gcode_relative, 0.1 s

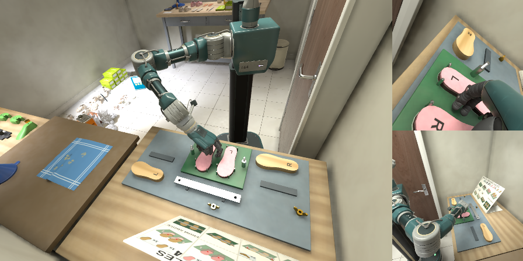R 490 -222 44, 2 1 -100, 40 91 2, 61, tips 15 8 124, 24 84 126, 6 84 126, -10 40 63, -21 40 58. Base. Camera 976 -195 647, -71 -10 -70, -2 99 -12

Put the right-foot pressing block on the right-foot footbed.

G91 G1 X1.3 Y7.2 Z17.5 A0.4 B-0.3 C-2.5 S60.4
M100 (little) -0.5 0.9 -0.1
